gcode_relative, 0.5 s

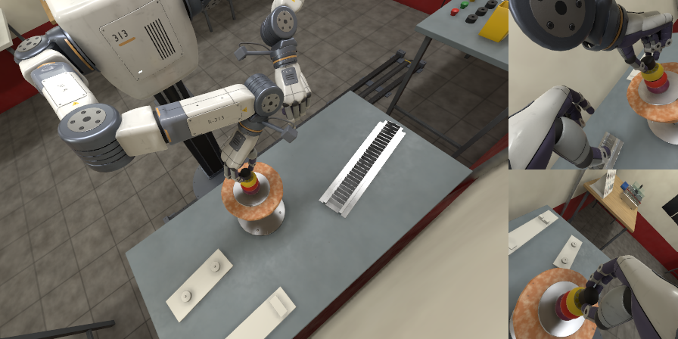R 501 17 1082, 0 -1 -100, 8 -100 1, 22, tips 14 29 124, 23 67 125, 6 65 125, -10 42 56, -22 42 51. L 467 198 1126, 12 -6 -99, -91 40 -14, 39, tips 15 -10 124, 15 -83 125, 7 -44 74, -10 -41 66, -21 -39 60. Base. Camera 797 -67 1634, -45 17 -87, 58 80 -15

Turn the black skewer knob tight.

T1 G91 G1 X0.0 Y-0.4 Z-0.1 A0.1 B-0.1 C30.3 S32.2
T1 M100 (thumb) -3.0 -22.7 5.8
T1 M100 (index) 1.4 13.7 2.5
T1 M100 (middle) 0.0 13.5 3.1
T1 M100 (ring) 0.1 0.3 -0.2
T2 G91 G1 X0.0 Y0.0 Z0.0 A0.0 B0.0 C0.0 S38.4
